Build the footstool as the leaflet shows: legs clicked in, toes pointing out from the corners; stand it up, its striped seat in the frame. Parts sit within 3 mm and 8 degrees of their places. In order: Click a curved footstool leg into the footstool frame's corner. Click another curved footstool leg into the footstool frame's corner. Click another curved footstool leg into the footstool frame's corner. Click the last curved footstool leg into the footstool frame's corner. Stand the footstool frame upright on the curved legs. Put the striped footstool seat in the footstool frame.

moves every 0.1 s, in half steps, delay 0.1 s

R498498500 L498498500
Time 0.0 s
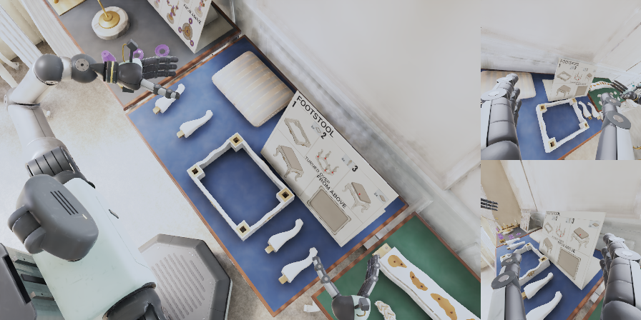C568 R547782290498511599599512501126t500425645i523574647m500574647r477574647e482795192 L435749409593536504520459411126t500576645i523426647m500426647r477426647e313772408

R498494500 L498496500
R498486498e500486500 L498486498e500488500
R498474498e500474500 L498474498e500474500
R498462498e500464500 L496464498e500464500
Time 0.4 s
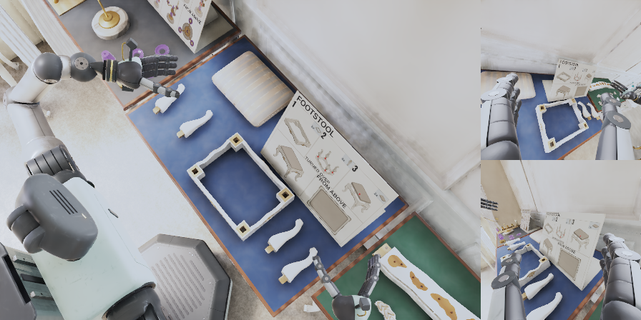C568 R547780290498511599599512501126t500425645i523574647m500574647r477574647e482794192 L435747409593536504520458411126t500576645i523426647m500426647r477426647e313771408

R498454500e502460500 L496454498e500456502
R498448500e504456500 L498448500e500450504
R498456500e502460500 L498456500e500456502
R498458500e502462500 L498460498e500460500
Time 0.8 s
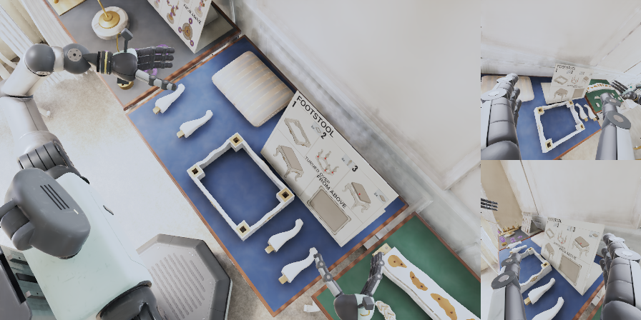C568 R547770290498511599599512501126t500425645i523574647m500574647r477574647e482785192 L435737409593536505520459411126t500576645i523426647m500426647r477426647e313762408

R498462498e500462500 L498462498e500464500
R498460498e500460500 L498460500e500462500
R498458498e500460502 L498460500e500460500
R498458500e500460502 L498458498e500458500
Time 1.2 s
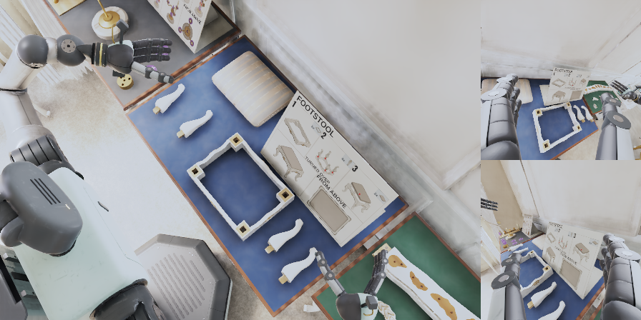C568 R547761290498511599599512501126t500425645i523574647m500574647r477574647e482777192 L435729409593536504520459411126t500576645i523426647m500426647r477426647e313753408

R498458500e500458500 L496458498e500458500
R496458500e500458500 L496458500e498460500
R496458498e500460500 L498460500e500460500
R498458498e502460500 L498458498e500458500
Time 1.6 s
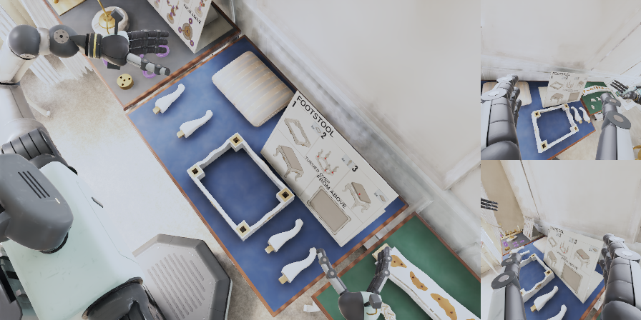C568 R547752290498511599599512501126t500425645i523574647m500574647r477574647e482768192 L435720409593536504520459411126t500576645i523426647m500426647r477426647e313744408

R498460500e502460500 L498460498e500460500
R498462500e500462502 L498462498e500462500
R498464498e500460502 L498464500e500464498
R498470498e498462500 L496470500e498470496
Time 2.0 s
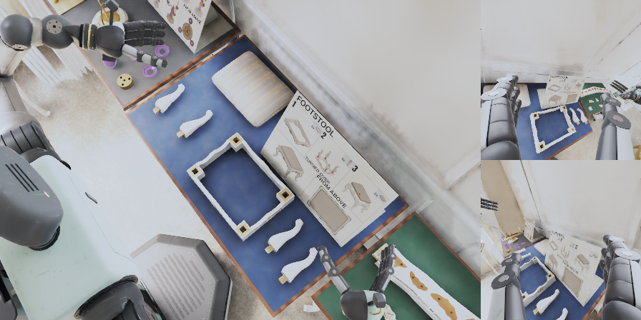C568 R547744290498511599599512501126t500425645i523574647m500574647r477574647e482759192 L435711409593536504520459411126t500576645i523426647m500426647r477426647e313735408

R496482500e498476500 L496482498e498482496
hold
hold
hold
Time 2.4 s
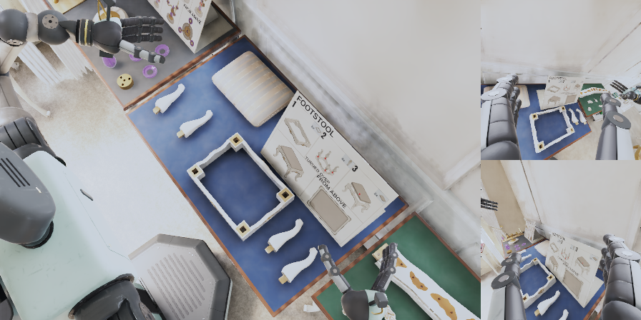C568 R547741290498511599599512501126t500425645i523574647m500574647r477574647e481754192 L435708408593536504520458411126t500576645i523426647m500426647r477426647e313731407

hold
hold
B503500504
R498498498 B513499517
L500500502 B527498535
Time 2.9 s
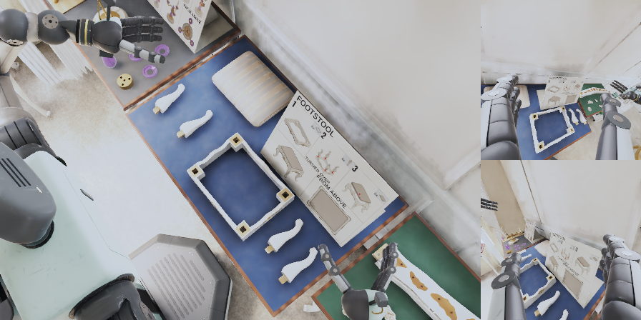C568 R547741291497511599599512501126t500425645i523574647m500574647r477574647e482754192 L435708409593536505520459411126t500576645i523426647m500426647r477426647e313731408

B539497549
B543497554
B541497551
B529498538
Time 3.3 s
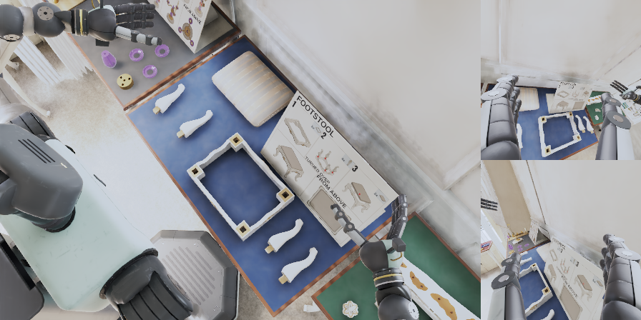C568 R558741321484511598598512515126t500425645i523574647m500574647r477574647e506754215 L430708423592536517532459415126t500576645i523426647m500426647r477426647e309731405

B515499520
hold
hold
hold
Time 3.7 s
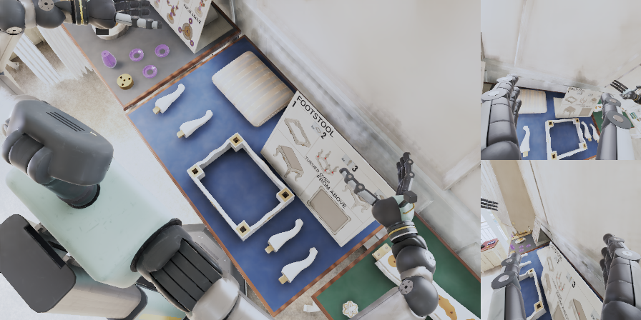C568 R561741338477511597597512522126t500425645i523574647m500574647r477574647e517754228 L427709431590536524538458417126t500576645i523426647m500426647r477426647e308732404

hold
hold
hold
hold
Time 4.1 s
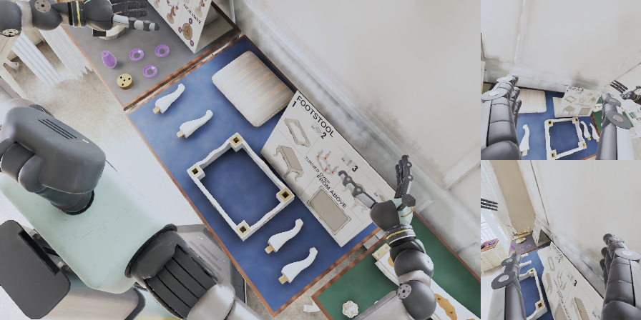C568 R561741338477511597597512522126t500425645i523574647m500574647r477574647e517754228 L427709431590536524538458417126t500576645i523426647m500426647r477426647e307731404

hold
hold
hold
hold
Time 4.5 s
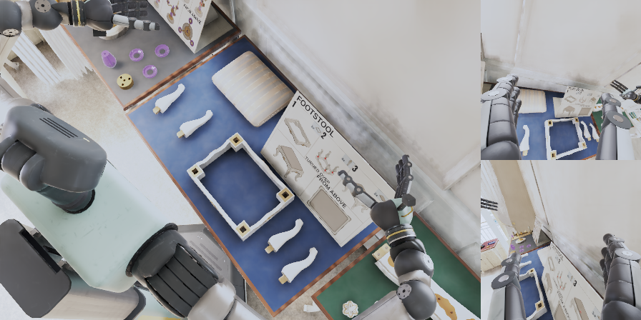C568 R561741337477511597597512522126t500425645i523574647m500574647r477574647e517754228 L427708430590536524538459417126t500576645i523426647m500426647r477426647e307731404

Le510508506
Le516516511
Lt500499500i500501500m500501500r500501500e516516511
R496498498498496498500t500504500i500496500m500496500r500496500 L498500498496498500500t500496500i500504500m500504500r500504500
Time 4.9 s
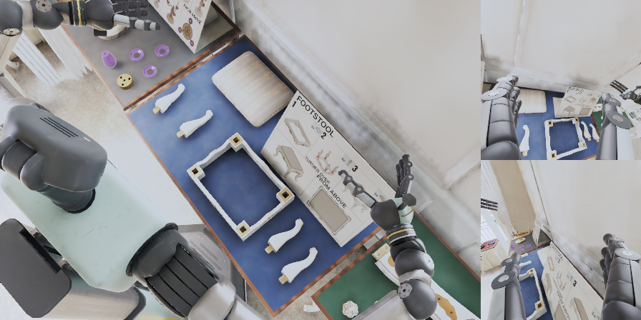C568 R561741338477511597597512522126t500425645i523574647m500574647r477574647e517754228 L427708430590536524538459417126t500576645i523426647m500426647r477426647e309733405

R494502500496490494500t500507500i500493500m500493500r500493500 L500500500488496497500t500492500i500508500m500508500r500508500
R480514499495478486500t500510500i500490500m500490500r500490500 L504508504476490495500t500490500i500510500m500510500r500510500
R460528498491466480500t500510500i500490500m500490500r500490500 L512520511462484492500t500489500i500510500m500510500r500510500
R446542496487460473500t500509500i500489500m500489500r500489500e539416488 L519532517452480490500t500491500i500510500m500510500r500510500
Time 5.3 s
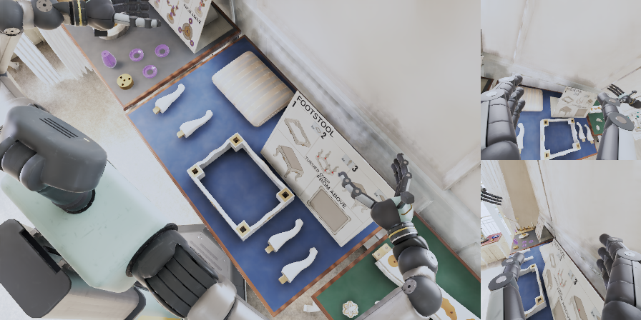C568 R559743338469515594595507530118t500431645i523566647m500566647r477566647e521749227 L427709431590536524540450423117t500568645i523434647m500434647r477434647e310734406

R434554495485458471500t500507500i500489500m500489500r500489500e537410488 L525544521448478490500t500493500i500511500m500511500r500511500
R426562491485458473500t500506499i500489499m500489499r500489499 L525554525448476490500t500494500i500511500m500511500r500511500
R425566487487456473500t500506499i500489499m500489499r500489499 L525560527448474490500t500494500i500511500m500511500r500511500
R427566485487456473500t500507500i500496500m500496500r500496500e529454523 L525564527450472490500t500493500i500504500m500504500r500504500
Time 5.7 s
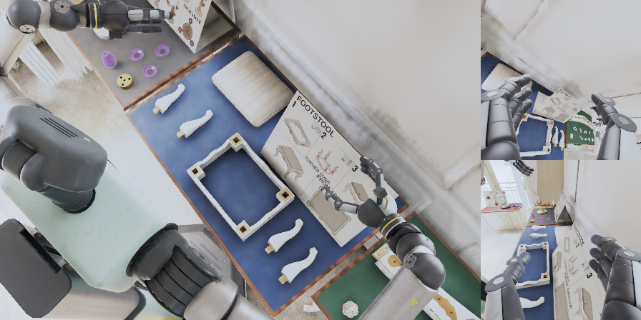C568 R545755336447532578581493558095t500440646i523553647m500553647r477553647e528732226 L433719436589539524546423455095t500559646i523447647m500447647r477447647e310734406

R427568483487456473500t500508499i500496500m500496500r500496500e527462527 L523568527452470492500t500492499i500504500m500504500r500504500
R427572479487456471500t500509499e523478531 L519572525452468494500t500491499i500503500m500503500r500503500
R429574477487456471500t500503500i500495500m500495500r500495500e520490535 L515574525454468494500t500498500e510508506
R433574475487458473500t500498500i500499500m500499500r500499500e520494537 L509578522456466494500t500502500i500500499m500500499r500500499
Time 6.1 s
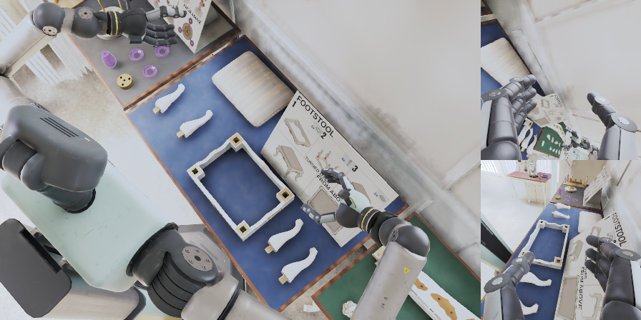C568 R529770333433551555555485582081t500448645i523547646m500547646r477547646e534724231 L438735442585544529546411498081t500551645i523453647m500453647r477453647e311734407

R437574471487458473500t500501500i500499500m500499500r500499500e518496537 L505580522456464496500t500500499i500501500m500501500r500501500
R443574465489454471500t500502500e516498539 L501582520456462498500t500498500
R452572460489454471500t500513500i500494500m500494500r500494500e516496539 L495580518460462502500t500487500i500507500m500507500r500507500
R462572452489454471500t500503500i500501500m500501500r500501500e516490537 L489580516462460504500t500497500i500501500m500501500r500501500
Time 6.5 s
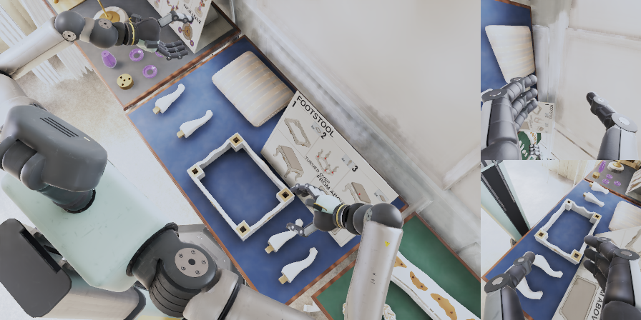C568 R516787326432568527522484596078t500449645i523545646m500545646r477545646e537723238 L440753447578552535539416539079t500551645i523454647m500454647r477454647e314737408

R474572449491454472500t500502500i500501500m500501500r500501500e514488535 L485580513462458504500i500499500m500499500r500499500e523506517
R491566442493454472500t500498500e513484529 L482578509464458506500t500502500
R507562434493452472500e511480525 L476576509463456510500
R527558431495452472500e509482520 L472574505463454512500
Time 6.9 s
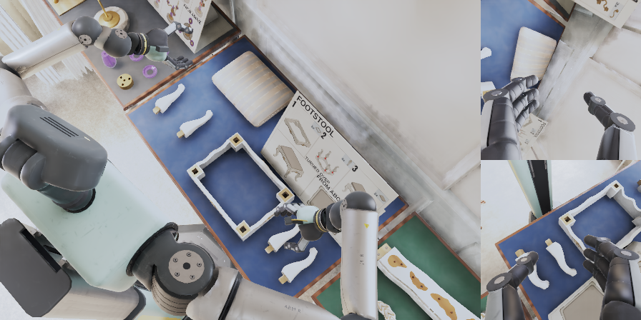C568 R511803314444583500484489598073t500454645i523545646m500545646r477545646e540720244 L437771451564565540524433571074t500547645i523455647m500455647r477455647e318739411

R543556430497454474500e507478516 L470570503465454514500e551518526
R545556442497460478500e507480518 L468564501467456517500e549498534
R538562458499464480500e509488526 L464564498467454519500e550484540
R523550475499474486500e507498524 L464560498469456519500e550480538
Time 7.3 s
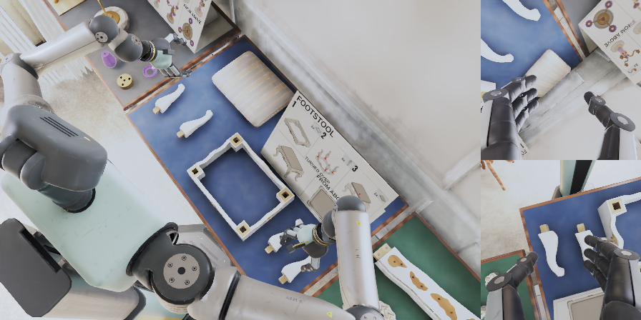C568 R520816300463591482451497587074t500453645i523545646m500545646r477545646e542716248 L431787452543581539502456590075t500547645i523455647m500455647r477455647e328742416

R508530490e503504516 L470552499471460517500e546468538
R500518496 L470548495473462517500e544450540
L468544495473462519500e544440540
L466542494473462521500e548444536
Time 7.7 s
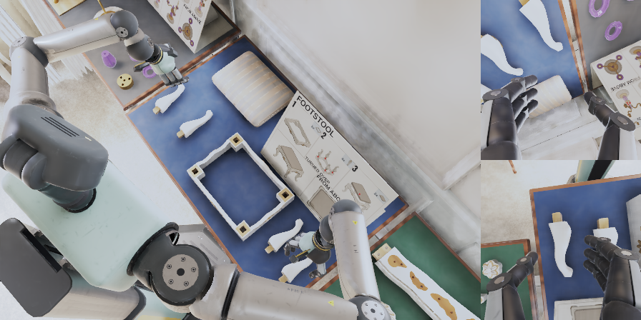C568 R523825297471593478441501581074t500453645i523545646m500545646r477545646e543716251 L423800451520593530477474594075t500547645i523455647m500455647r477455647e337734424

L466544494473462521500e555454530
L464550492471458525500e563458529
L466550494469456527500e571464525
R498500500 L468550495471456527500e579474522
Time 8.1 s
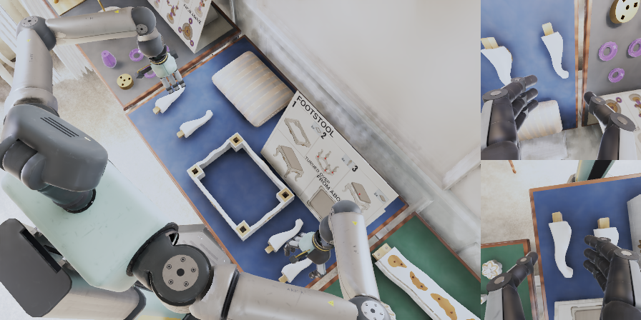C568 R523825297471593478441501581074t500453645i523545646m500545646r477545646e543716251 L415810450498599513452487587075t500547645i523455647m500455647r477455647e347723431

L476548495473460525500e583492516
L484546497477466523500e580506508
L492536498485480513500e562508505
L494528498494492506500e536506502
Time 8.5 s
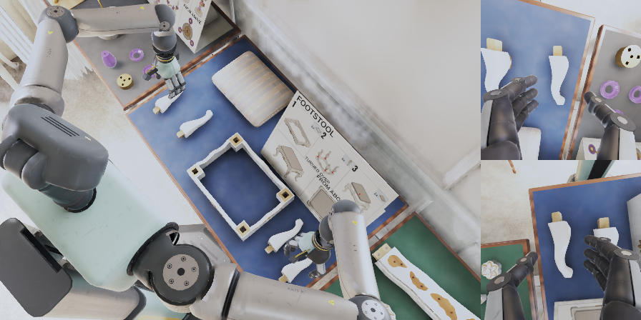C568 R523825297471593478441501581074t500453645i523545646m500545646r477545646e543716252 L410821450478597490430492571075t500547645i523455647m500455647r477455647e363720435

L496514498e516504501
hold
L498500498
hold
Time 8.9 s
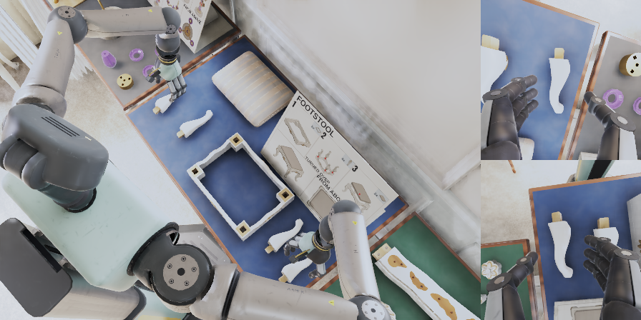C568 R523825297471593478441501581074t500453645i523545646m500545646r477545646e543716251 L409825449476596486427492568075t500547645i523455647m500455647r477455647e367721435

Rt500501500i500499500m500499500r500499500 Lt500499500i500501500m500501500r500501500
R496502498500500502500t500505500i500495500m500495500r500495500 L498504496498500502500t500496500i500504500m500504500r500504500
R494508496496498506500t500508500i500492500m500492500r500492500 L496508494496500506500t500492500i500508500m500508500r500508500e526502499
R492518494491496512500t500511500i500489500m500489500r500489500 L494518492492500510500t500489500i500511500m500511500r500511500e544502498
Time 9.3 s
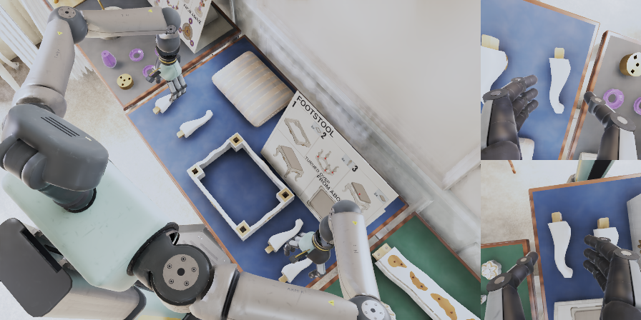C568 R523825297471593478441500581072t500454645i523544646m500544646r477544646e543716252 L409825449476596485428492568073t500546645i523456647m500456647r477456647e368721435

R490526494489494516500t500501500i500499500m500499500r500499500 L492528492487498511500t500489500i500511500m500511500r500511500e558506497
R490532496491494514500t500511499i500494500m500494500r500494500 L492536490487498511500t500493500i500503500m500503500r500503500e560514493
R492538496493496512500t500502500i500498500m500498500r500498500 L494540492492500510500t500500499i500501500m500501500r500501500e562518491
R494536494496498508500t500505500i500495500m500495500r500495500 L492538494494500508500t500499500i500502500m500502500r500502500e551518486
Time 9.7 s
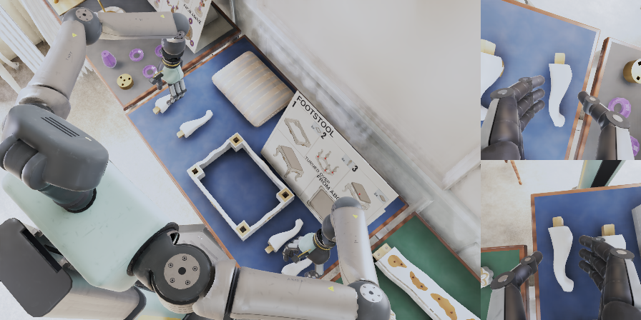C568 R522830295463588471438500579058t500461645i523537646m500537646r477537646e544720260 L408830448469593479427492568053t500537645i523466647m500466647r477466647e378722434

R496530496t500507499i500496500m500496500r500496500 L494530496t500494499i500504500m500504500r500504500e535518490
R496520498t500518496i500491499m500491499r500491499 L496522496t500482496i500509498m500509498r500509498e520514493
R498512500t500501500i500498500m500498500r500498500 L498514498t500499500i500501500m500501500r500501500
R498506500 L498508498t500502501
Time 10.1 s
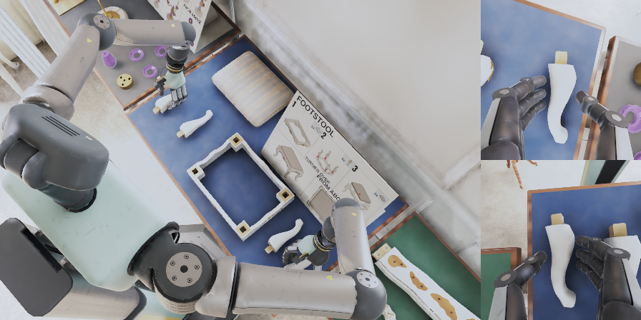C568 R521838295459586468437499578043t500470644i523531646m500531646r477531646e543724264 L407838447465590475428491569044t500531644i523470646m500470646r477470646e386726432

hold
hold
R498498498498500500500i500501500m500501500r500501500 Lt500502500
Lr500497501
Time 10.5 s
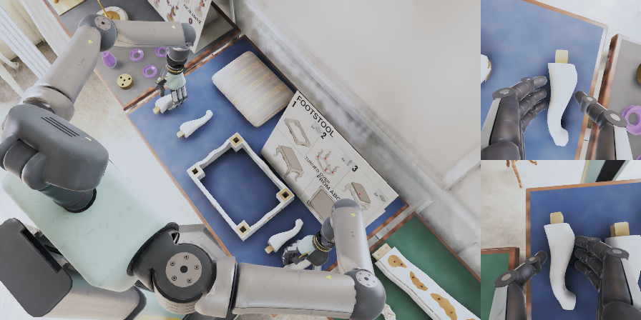C568 R520839295460586468437499578045t500468645i523531646m500531646r477531646e543725265 L407839447465590475428491569045t500532645i523469647m500469647r477471646e386726432

Rt500501500i500499500m500499500r500499500 Lt500499500i500501500m500501500r500499501
Rt500504500i500495500m500495500r500495500 Lt500495500i500505500m500505500r500504501
Rt500508500i500492500m500492500r500492500 Lt500491500i500508500m500508500r500507500
Rt500511500i500490500m500490500r500490500 Lt500489500i500511500m500511500r500510500
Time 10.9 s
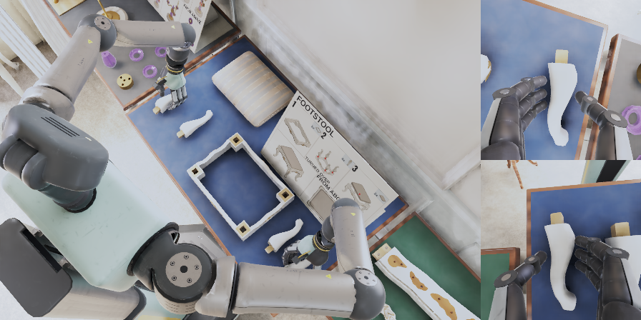C568 R520839295460586468437500578044t500468645i523530646m500530646r477530646e543725265 L407839447465590475428491569044t500532645i523470647m500470647r477471646e386726432

Rt500512500i500496500m500489500r500489500 Lt500488500i500512500m500512500r500512500
Rt500501500i500500499m500501500r500501500 Lt500494498i500503499m500503499r500503499
Rt500510496i500495498m500497498r500498498 Lt500484494i500508497m500506498r500506498
Rt500521490i500488496m500490495r500493496 Lt500473487i500513494m500511495r500511495
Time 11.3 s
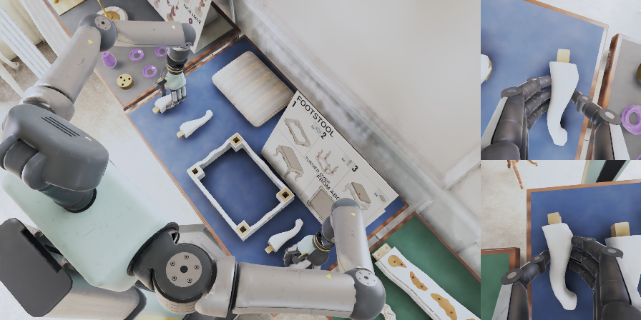C568 R521838295460586468437500578029t500476645i523525647m500523647r477520647e543725265 L407839447465590475428491569028t500525646i523477648m500479647r477479647e386726432

Rt500528486i500484495m500484494r500487495 L498498500t500476489r500511496
R498492500t500525487m500484494 L498492500t500478491i500514496m500512496r500512497
R498484500t500527488i500482495m500481494r500485496 L498484498i500515496r500511497
R500470500t500526488 L498470498
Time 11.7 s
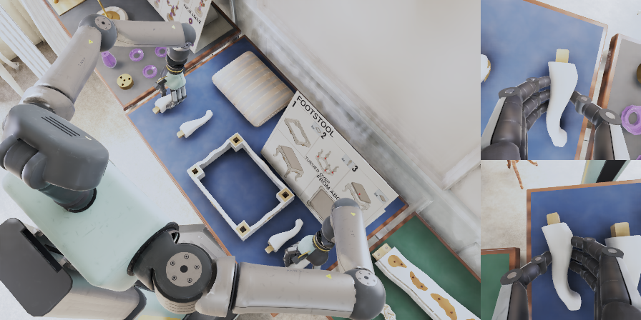C568 R520838295460586467437500578026t500480643i523523646m500523646r477520645e543725265 L407839447465590475428491569026t500522644i523477646m500478646r477479646e386726432

R500460500 L498458498e498466508
R498460498i500482494m500481494r500485495 L500458500t500477490i500516495m500513496r500512496e502462506
R498466498t500525488i500487496m500481494r500483494 L498466498t500474489i500517495m500515496r500514496
R498480500e502484502 L498480498t500472487i500519494m500516495r500516495
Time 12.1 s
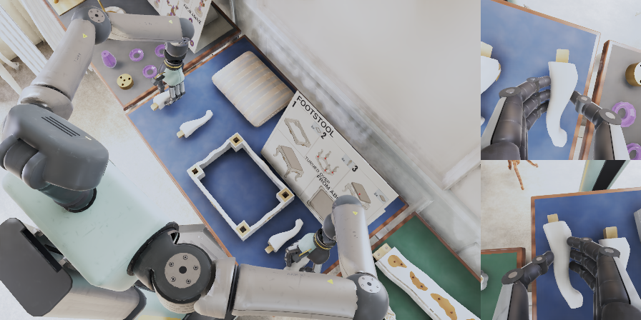C568 R521831295460586468437500578022t500481643i523518645m500521646r477519646e544721262 L407832447465590475428491569026t500522644i523477647m500478646r477479646e384720434

R498492500 L498492498t500470485i500520493m500517494
Lt500470486
R498498498
hold
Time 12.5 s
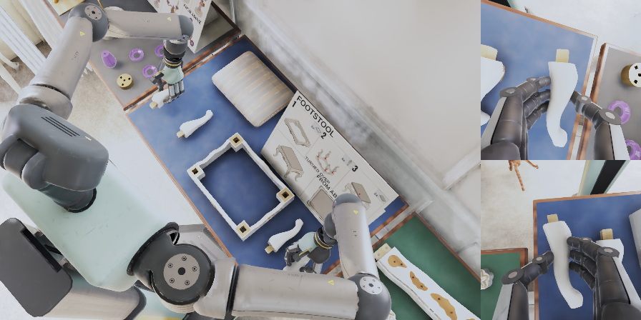C568 R521829295460586468437500578022t500481643i523518646m500521646r477519646e544719262 L407829447465590475428491569026t500522644i523477647m500479646r477479646e383718434

hold
L498496498
R496498498
hold
L496498498
